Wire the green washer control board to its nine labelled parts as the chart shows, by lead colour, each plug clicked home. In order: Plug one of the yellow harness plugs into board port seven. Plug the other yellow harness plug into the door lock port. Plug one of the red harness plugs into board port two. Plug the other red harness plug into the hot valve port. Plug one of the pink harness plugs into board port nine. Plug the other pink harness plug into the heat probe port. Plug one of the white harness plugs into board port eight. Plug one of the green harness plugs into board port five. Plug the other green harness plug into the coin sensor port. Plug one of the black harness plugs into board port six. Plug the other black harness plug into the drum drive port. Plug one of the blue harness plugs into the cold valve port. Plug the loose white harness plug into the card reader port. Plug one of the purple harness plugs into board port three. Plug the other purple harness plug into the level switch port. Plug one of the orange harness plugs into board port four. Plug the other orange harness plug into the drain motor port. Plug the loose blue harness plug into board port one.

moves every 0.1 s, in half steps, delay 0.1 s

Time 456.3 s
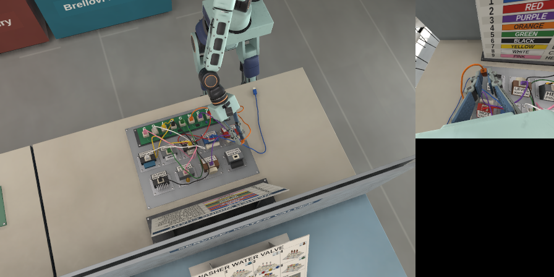C569 R541840378543572445420501440015e527730479

R495538498490530497500
R497540497493524499500
R496544495495520498500
R495548493495514498500
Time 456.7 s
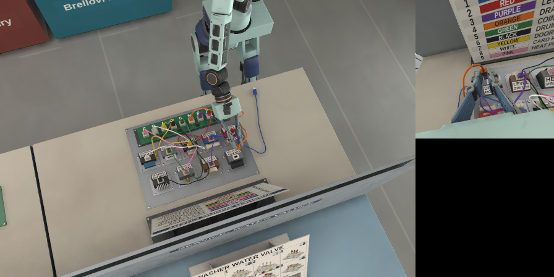C569 R539848376529565430408500462015e523732478

R496548495496508500500
R497538497498504501500
R497526499
R499514498
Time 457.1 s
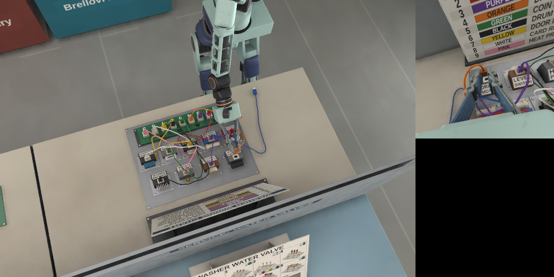C569 R538858375525563427405500468015e525737470

hold
hold
hold
hold
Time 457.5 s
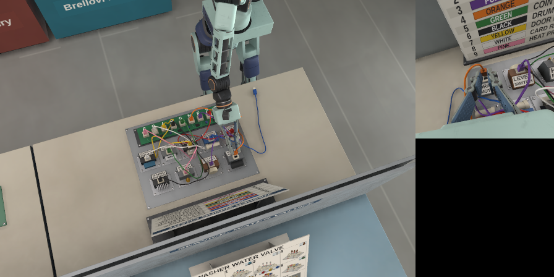C569 R538860375525563427405500468015e526738468

hold
hold
hold
hold
R502502499
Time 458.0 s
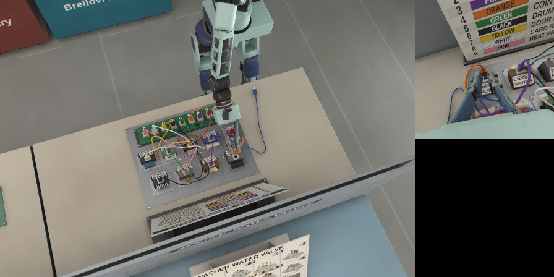C569 R538860375525563427405500468015e526738468

R504506500
R504510500
R504512500501502502500
R504512499
